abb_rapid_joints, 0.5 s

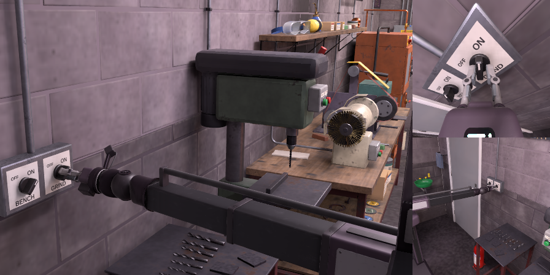R joints -80 191 217 87 -10 -43, 211 1068 1212, 0 100 -1, 71 -1 -70, 17. Torso joints 714. Camera -740 179 1641, 87 43 -25, 44 -90 1
MoveAbsJ [-79.5,190.7,216.6,86.9,-10.4,-42.6], vmax, fine, tool0;
g_MoveTo 17.5;
Set_torso [714.5];

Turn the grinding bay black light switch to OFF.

MoveAbsJ [-79.5,191.1,216.9,87.3,-10.5,-47.4], vmax, fine, tool0;
g_MoveTo 0.4;
